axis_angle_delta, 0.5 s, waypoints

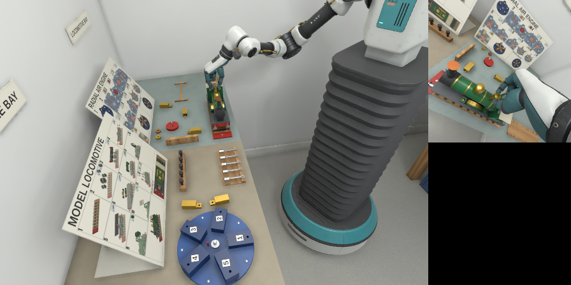R 472 -461 1005, 0 -1 -100, 87 -49 0, 5, tips 14 32 125, 16 59 126, 6 45 70, -10 41 63, -21 41 56. Base. Camera 1019 343 1553, -40 -62 -67, -80 59 -8

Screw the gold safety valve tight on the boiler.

position: 0.0 0.1 0.0; gripper: 1.2; thumb: 0.0 -0.5 0.0; index: -0.1 0.5 0.0; middle: 0.0 0.0 0.0; ring: 0.0 0.0 0.0; little: 0.0 0.0 -0.1
base: 0.0 0.0 0.0
